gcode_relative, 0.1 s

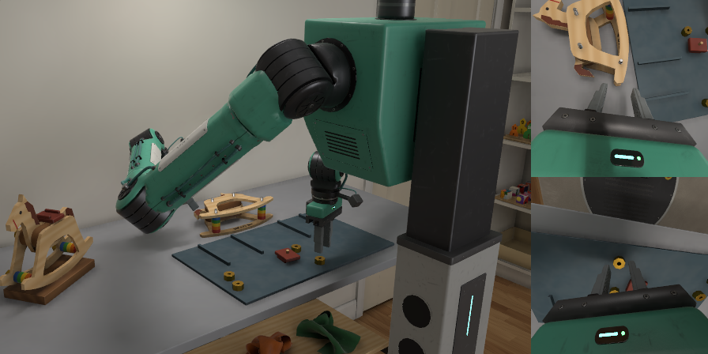R 248 -29 62, -1 0 -100, -31 95 1, 34. L 603 137 109, -17 -53 -83, -95 31 0, 45. Base. Camera -684 951 673, 73 -61 -31, -64 -77 2

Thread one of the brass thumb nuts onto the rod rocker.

T1 G91 G1 X1.1 Y0.0 Z-3.6 A0.0 B-0.2 C3.7 S33.6
